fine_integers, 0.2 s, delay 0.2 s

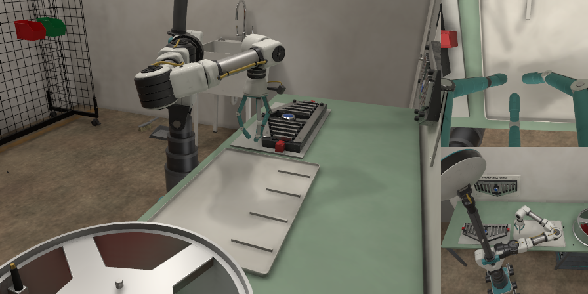R 327 -344 106, 0 1 -100, -72 -70 -1, 25, tips 0 -18 200, 16 10 199, -16 10 199. Base. Camera 349 -1564 611, -10 91 -41, 99 11 0
32715,-34429,10606,-28814,12212,44,2468,0,-1850,19986,1636,953,19926,-1620,952,19939,0,0,0

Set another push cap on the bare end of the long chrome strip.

31317,-49574,10613,-27891,14376,-3,2456,0,-1826,20006,1613,928,19938,-1592,933,19953,8,-30,-1
